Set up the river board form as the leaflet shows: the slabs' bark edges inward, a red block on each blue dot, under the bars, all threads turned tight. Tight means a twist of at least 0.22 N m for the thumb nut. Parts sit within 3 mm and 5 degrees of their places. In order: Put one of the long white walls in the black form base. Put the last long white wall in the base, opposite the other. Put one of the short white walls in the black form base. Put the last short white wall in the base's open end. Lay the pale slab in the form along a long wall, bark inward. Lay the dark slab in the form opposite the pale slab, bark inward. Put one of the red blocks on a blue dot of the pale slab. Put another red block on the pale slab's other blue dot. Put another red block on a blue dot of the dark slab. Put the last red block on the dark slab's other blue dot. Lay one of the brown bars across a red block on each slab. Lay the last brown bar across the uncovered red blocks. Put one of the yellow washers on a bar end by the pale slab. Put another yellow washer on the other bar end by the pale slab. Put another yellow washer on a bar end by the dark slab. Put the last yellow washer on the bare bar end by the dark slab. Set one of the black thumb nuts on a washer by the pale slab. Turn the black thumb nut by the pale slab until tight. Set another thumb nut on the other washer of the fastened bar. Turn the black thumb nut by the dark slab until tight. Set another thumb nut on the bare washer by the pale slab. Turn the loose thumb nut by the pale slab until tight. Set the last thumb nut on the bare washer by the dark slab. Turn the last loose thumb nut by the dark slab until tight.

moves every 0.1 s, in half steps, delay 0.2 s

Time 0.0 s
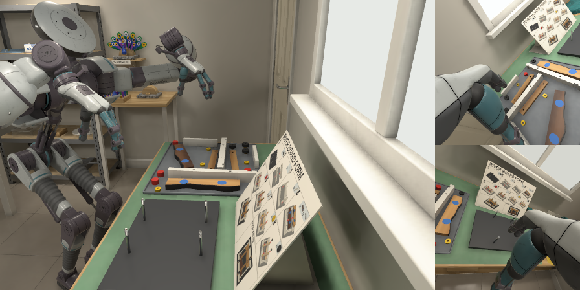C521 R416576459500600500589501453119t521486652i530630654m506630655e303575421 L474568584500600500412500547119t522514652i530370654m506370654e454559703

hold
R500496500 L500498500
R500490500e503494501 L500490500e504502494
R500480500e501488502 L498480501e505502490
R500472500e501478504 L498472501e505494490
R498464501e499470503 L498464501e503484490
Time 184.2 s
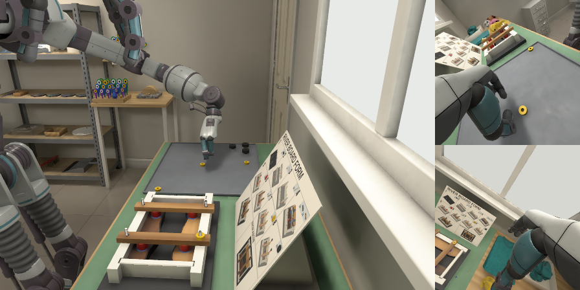C521 R457506355500600500600500495119t521486652i530630654m506630655e333484303 L489627547500600500505500600016t524468634i526416635m509446593e402536623

hold
L486516501
L474530502502500498500
L472538502
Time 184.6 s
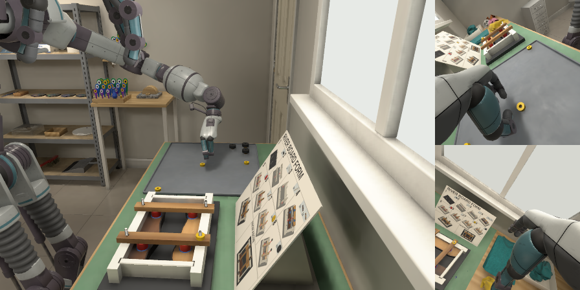C521 R457506355500600500600500495119t521486652i530630654m506630655e333484303 L489628547500600500505500600016t524468634i526416635m509446593e402536623

L484534501
L490532499
L498524500
L500516500e504500496
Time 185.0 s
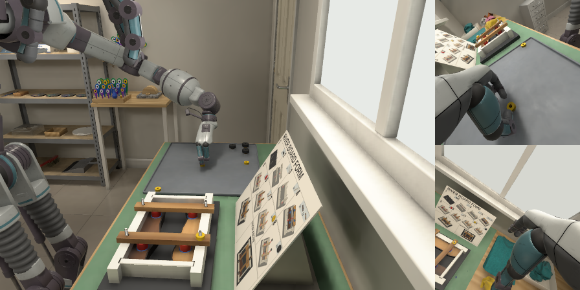C521 R456506355500600500600500495119t521486652i530630654m506630655e333484303 L484635547500600501505499600016t524468634i526416635m509446593e400538623

L500510500
hold
hold
Lt500498500i500501501
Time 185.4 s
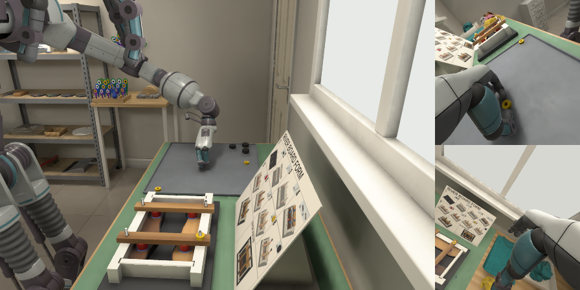C521 R457506355500600500600500495119t521486652i530630654m506630655e333484303 L484638547501600501505499600016t524468634i526416635m509446593e400539622

Lt500495500i500504501
hold
Li501505500
Li501506500
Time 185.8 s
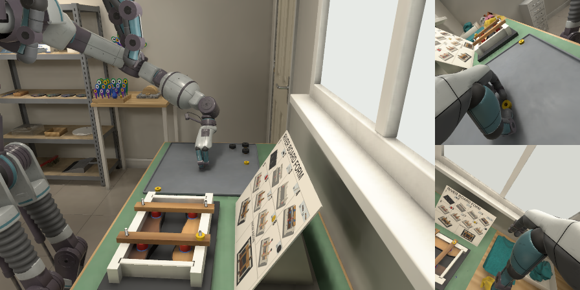C521 R457507355500600500600500495119t521486652i530630654m506630655e333484303 L484638547500600501505499600011t524464634i526418636m509446593e400539622

Lt500499500i501505500
Lt500498500i500505500
Lt500501499i500501499
Lt500499498i500502498m500500498
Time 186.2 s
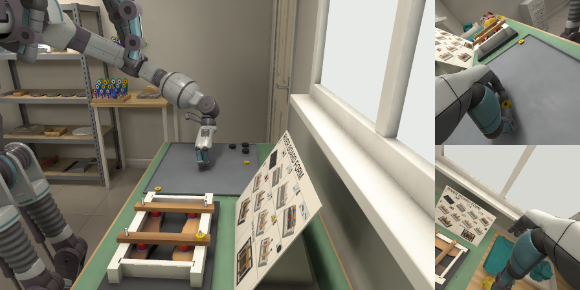C521 R457506355500600500600500495119t521486652i530630654m506630655e333484303 L484638547500600501505499600008t524462634i527423636m509446593e400539622

Lt501497498i501504498m500501496
hold
Lt501496499i501504499m500500496
Lm500500496
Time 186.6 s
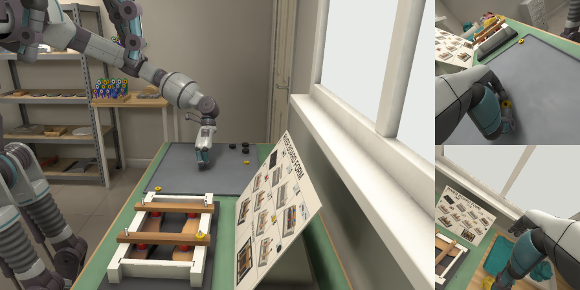C521 R457506355500600500600500495119t521486652i530630654m506630655e333484303 L484638547500600501505499600007t524462633i527425634m509446590e400539623

Lt500495499i500504499m500500496
Lt500497499i500502500m500500496
Lt500498500i500501500m500500496
L500498500m500499498
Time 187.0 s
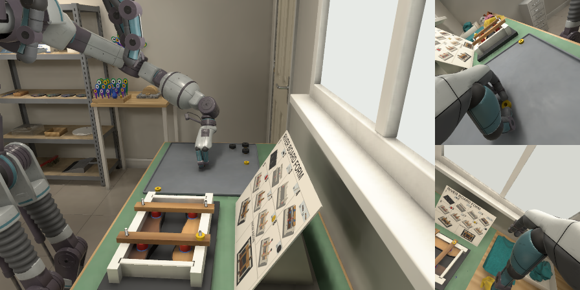C521 R457506355500600500600500495119t521486652i530630654m506630655e333484303 L484638547501600501505499600006t524462633i527425635m509446584e400539623

L500494500m500499500
L500490500m500500502
L500486496
L501484484t500498499i500502499
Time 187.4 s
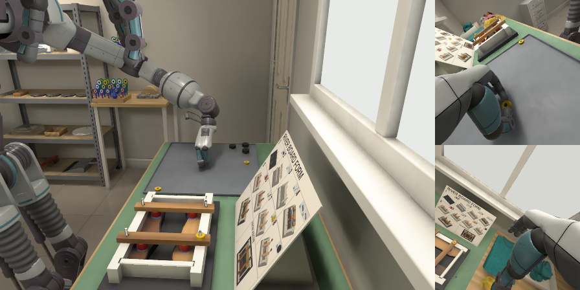C521 R457506355500600500600500495119t521486652i530630654m506630655e333484303 L484637547501600501504499600006t524461633i527425635m509446584e400538623

L504482470
L505480452
L507476436i500502500
L506472418
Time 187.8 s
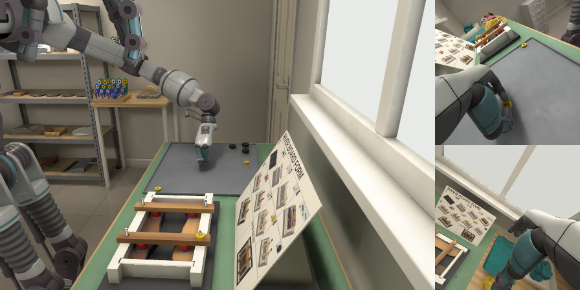C521 R457506355500600500600500495119t521486652i530630654m506630655e333484303 L485633540501600501505499600005t524461633i527425635m509446584e402538622

L507470408e538504473
L507470400t501497499i501503499e544504467
L509470400e545506463
L509472398e545510457
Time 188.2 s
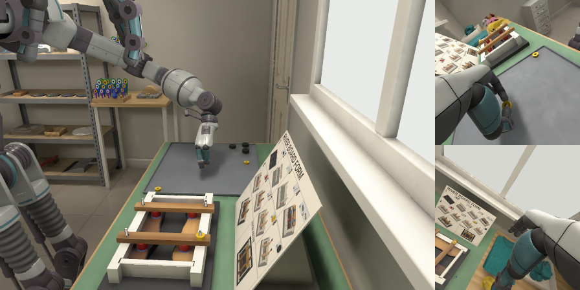C521 R457506355499600500600501495119t521486652i530630654m506630655e333484303 L486627523500600501505499600005t524461633i527426635m509446584e409539616

L509472396498500500500e545510453
L507474396e546510449
L507476396e546510447
L509476396e548510443
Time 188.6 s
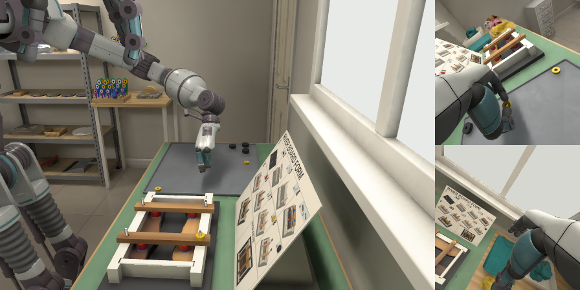C521 R457506355500600500600501495119t521486652i530630654m506630655e333484303 L488621498500600501505499600005t524461633i527426635m509446584e419541606

L507480396e546510439
L509480396e547510435
L509480396e545508431
L507484396e543508429
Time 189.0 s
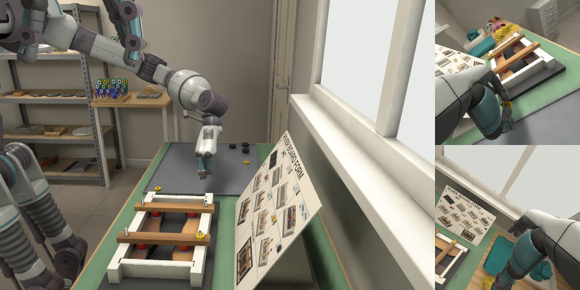C521 R457506355500600500600500495119t521486652i530630654m506630655e333484303 L490617479500600501505499600005t524461633i527426635m509446584e429543593

L509482396498500500500i500503499m500499499e541506427
L507488402t501496499m500499498e537506426
L506492410i500504499m500499497
L508492422t501495498i501504498m500500497
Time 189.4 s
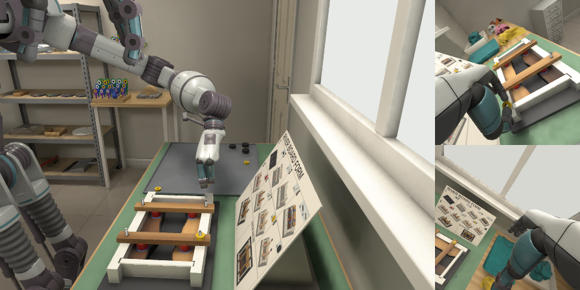C521 R457507355499600500600501495119t521486652i530630654m506630655e333484303 L492614455499600500505500600006t524461633i527426635m509445583e438544577

L505496436i501505498m500500497
L503502454
L502506470
L499506484
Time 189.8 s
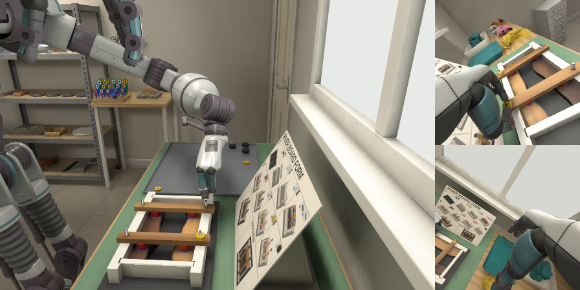C521 R457507355500600500600501495119t521486652i530630654m506630655e333484303 L493613443500600500505500600006t524461634i527426635m509445580e443545566

L501502492
hold
hold
hold
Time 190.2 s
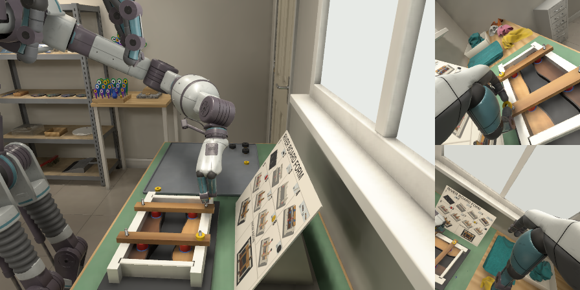C521 R457506355500600500600500495119t521486652i530630654m506630655e333484303 L493614441500600500505500600006t524461634i527426635m509445579e443546564

L496502498
L492504495
L494508496
L498508498
L502508498
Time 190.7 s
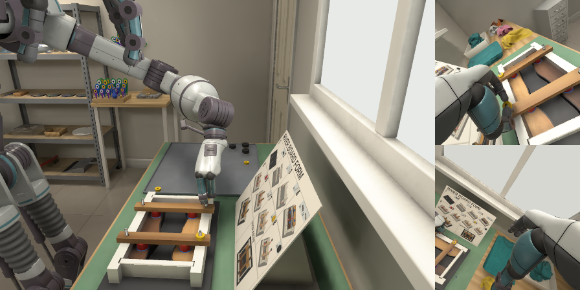C521 R457506355500600500600500495119t521486652i530630654m506630655e333484303 L492614440500600500505500600006t524461634i527426635m509445579e443547563

L502510496
L502516498
L500522500
L500526500
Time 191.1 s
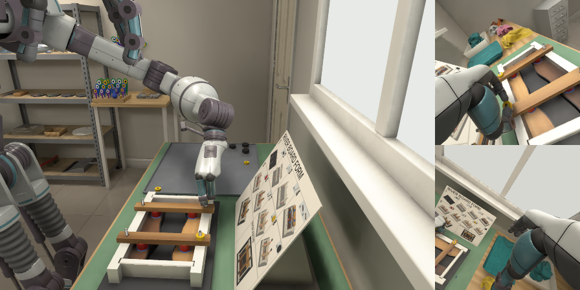C521 R456506355500600500600500495119t521486652i530630654m506630655e333484303 L492615440500600500505500600006t525462632i527426635m509445579e443547563

L500530500
L502522500
L502510498
hold
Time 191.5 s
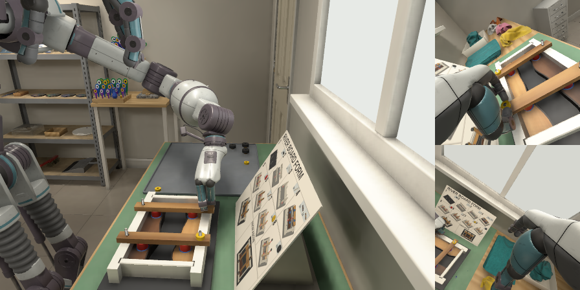C521 R457507355499600500600501495119t521486652i530630654m506630655e333484303 L492620440500600500505500600007t525463633i527427635m509445579e442549562

hold
hold
hold
Lt500495499i500503499
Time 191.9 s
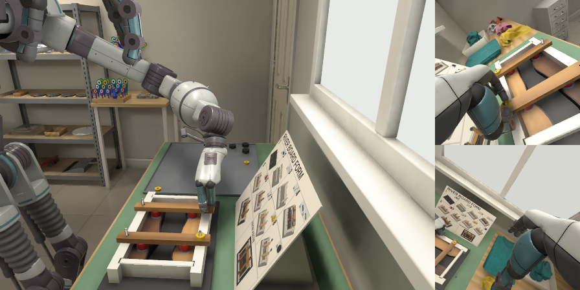C521 R456506355500600500600500495119t521486652i530630654m506630655e333484303 L492620440500600500505500600007t524463633i527427635m509445579e442549562

Lt500498500i500501500
Lt500501500i500499500
hold
Lt500501499
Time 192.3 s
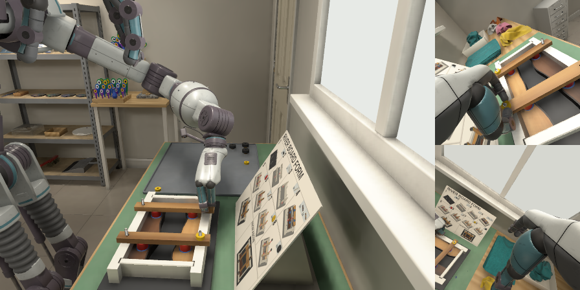C521 R457506355500600500600500495119t521486652i530630654m506630655e333484303 L492620440500600500505500600009t524464634i527426635m509445579e442549562

Li500499500
Lt500503500i500496500
Lt500506500i499491500m500501504
Lm500500507
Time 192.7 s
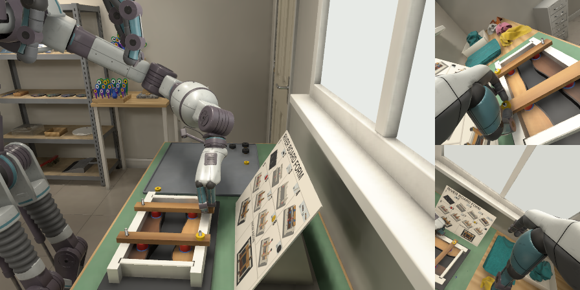C521 R457506355500600500600500495119t521486652i530630654m506630655e333484303 L492620439500600500505500600011t524466633i527424635m509445579e442550562

Lt500501500m500500507
Lt500497500m500500507
Lm500501506
Lm500500505
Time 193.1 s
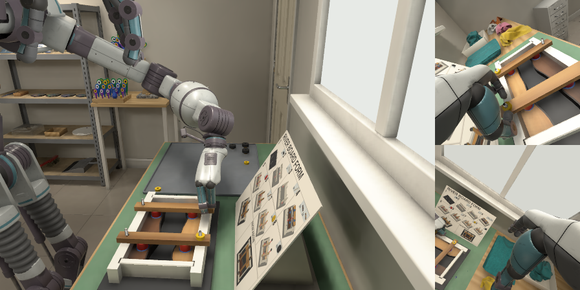C521 R457506355500600500600500495119t521486652i530630654m506630655e333484303 L492620439500600500505500600018t524469634i526417635m509445588e442549562

hold
hold
L500478502e508484507
L503460510i500499500e509474517
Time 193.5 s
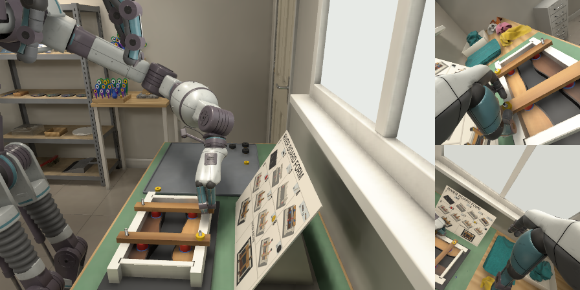C521 R457506355500600500600500495119t521486652i530630654m506630655e333484303 L492620439500600500505500600016t524467633i526417635m509445593e442549562

L517458539
L527474568t500501500
L536488591t500501500
L541498601
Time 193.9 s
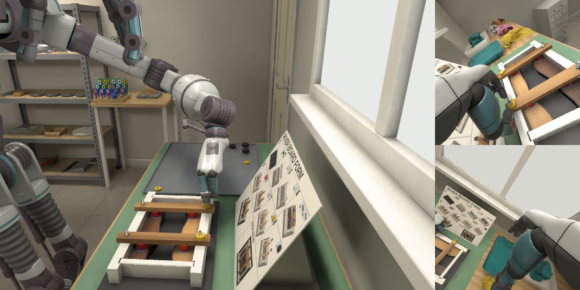C521 R457507355500600501600500495119t521486652i530630654m506630655e333484303 L495613447500600500505500600016t524467633i526416635m509445593e442545568

L542504607e482486555
L543506605e482486551
L543506605e483488545
L541512603e481494539
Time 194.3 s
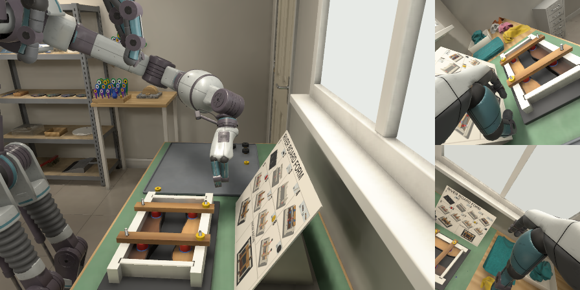C521 R457506355500600500600500495119t521486652i530630654m506630655e333484303 L504613469500600499505501600017t524468633i526416635m509445593e438542580

L543510603e483494535
L543510605e486492531
L543514605e486494525
L543516605e489494519
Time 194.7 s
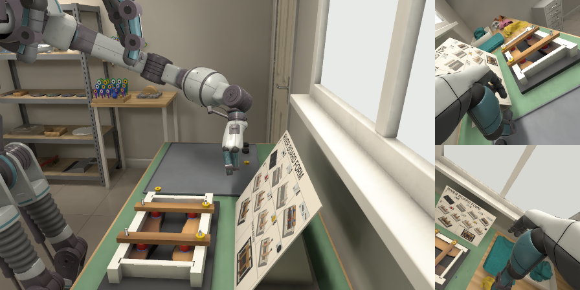C521 R457507355500600500600500495119t521486652i530630654m506630655e333484303 L513615491500600499505501600017t524468633i526416635m509445593e434541588

L541516603e493496516
L541518603e495496512
L541520603e500496504
L543520601e504496498
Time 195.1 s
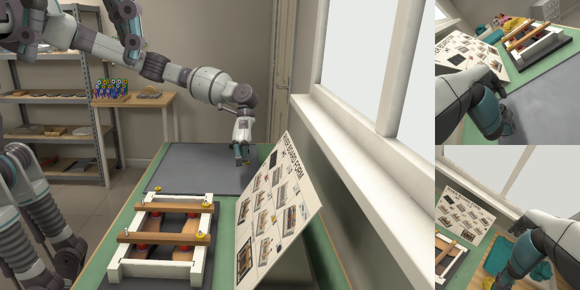C521 R457507355500600500600500495119t521486652i530630654m506630655e333484303 L522619514500600499505501600017t524468633i526416635m509445593e432541592

L541522601e507496490
L539526597e511498485
L538520589
L530522578
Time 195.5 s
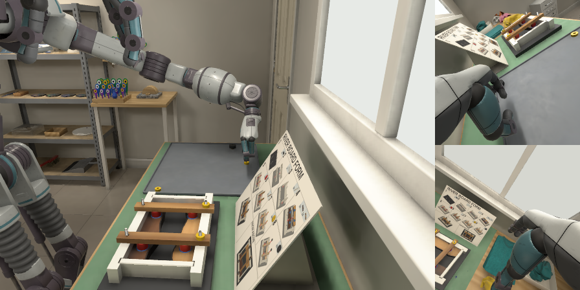C521 R457506355500600500600500495119t521486652i530630654m506630655e333484303 L531623535500600499505501600017t524468633i526416635m509445593e433540590

L526520564
L521514548
L510510525
L504504506
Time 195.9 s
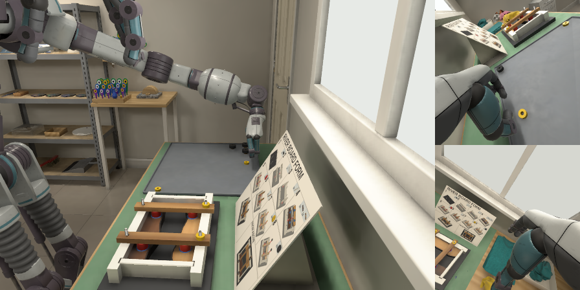C521 R457506355500600500600500495119t521486652i530630654m506630655e333484303 L537627550500600499505501600017t524468633i526416635m509445593e437540584

hold
hold
L488516503
L475532506502500498500
